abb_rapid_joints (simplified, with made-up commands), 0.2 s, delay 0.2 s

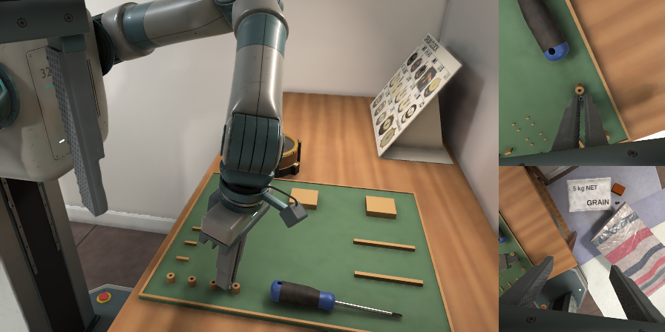R joints 150 71 -116 105 -63 115 -108, 428 -487 347, 0 0 -100, -58 -81 0, 92. L joints 108 -16 -118 77 -52 68 61, 484 -197 33, -18 6 -98, -30 -95 0, 8. Torso joints 619. Base. Camera 626 -665 508, -19 86 -48, 98 21 0
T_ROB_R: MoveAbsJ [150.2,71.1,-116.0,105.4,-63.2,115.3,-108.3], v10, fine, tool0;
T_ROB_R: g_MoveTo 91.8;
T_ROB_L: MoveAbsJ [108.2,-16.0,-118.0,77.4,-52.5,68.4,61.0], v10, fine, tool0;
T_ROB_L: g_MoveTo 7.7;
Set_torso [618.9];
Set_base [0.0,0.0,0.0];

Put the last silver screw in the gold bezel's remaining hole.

T_ROB_L: MoveAbsJ [110.4,-15.4,-116.3,77.7,-51.1,70.3,61.3], v80, fine, tool0;
T_ROB_L: g_MoveTo 0.0;
Set_base [0.0,-0.1,0.0];
